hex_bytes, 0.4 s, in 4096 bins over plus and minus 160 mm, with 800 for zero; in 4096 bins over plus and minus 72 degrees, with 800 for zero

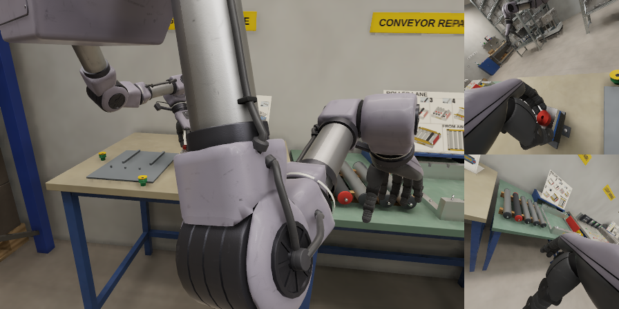R 301 278 495, 0 100 0, 71 0 71, 96, tips 15 -12 123, 26 105 124, 5 106 125, -16 106 122, -40 102 103. L -175 340 1054, -1 100 1, -66 -1 75, 36, tips 15 -21 124, 23 -72 126, 5 -72 126, -11 -41 62, -27 -39 56. Base. Camera 444, 1 33 94, 100 -2 0

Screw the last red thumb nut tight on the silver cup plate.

8008008008008008000008008008008008008008008008008008008008008008008038038057F57FE28FA35800800800800800800800800800802807810802807816800800800
